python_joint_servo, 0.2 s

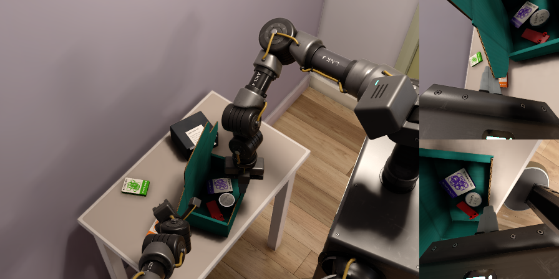R joints 83 24 -115 111 -59 -13 62, 413 -141 92, -4 12 -99, -93 -38 -1, 0. L joints 83 27 -123 104 -7 -25 -150, 558 42 148, 44 -58 -68, -72 23 -66, 0. Torso joints 784. Base. Camera 125 661 1558, 25 -51 -82, -90 -43 -1
right.servo_j([1.449, 0.412, -2.015, 1.940, -1.027, -0.223, 1.077])
right.gripper.move(0.000)
left.servo_j([1.454, 0.472, -2.145, 1.818, -0.130, -0.442, -2.615])
left.gripper.move(0.000)
torso.move(0.784)
base.move(0.000, 0.000, 0.000)

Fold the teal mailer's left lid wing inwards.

right.servo_j([1.429, 0.412, -2.021, 1.919, -1.012, -0.225, 1.054])
left.servo_j([1.429, 0.496, -2.150, 1.918, -0.104, -0.540, -2.637])
torso.move(0.783)
